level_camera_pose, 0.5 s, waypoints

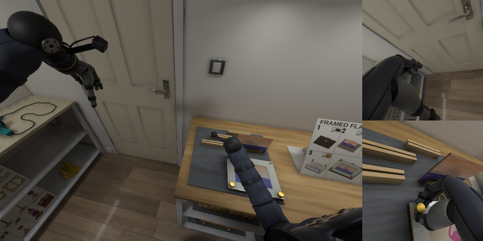R 272 640 431, -1 100 1, 71 0 70, 13, tips 15 33 124, 24 60 125, 6 61 125, -10 42 56, -22 42 51. L -295 245 412, 0 100 0, 29 0 -96, 96, tips 15 12 123, 21 -106 124, 4 -106 125, -13 -107 122, -28 -104 102. Base. Camera 686, 0 66 75, 100 0 0
R568660358499600501571500570013t500500500i500500500m500500500r500500500l500500500 L426561353500600500529500404096t500500500i500500500m500500500r500500500l500500500 B500500500

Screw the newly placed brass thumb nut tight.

R568660357500600500600500498000t501509497i498495498m500496498r500501500
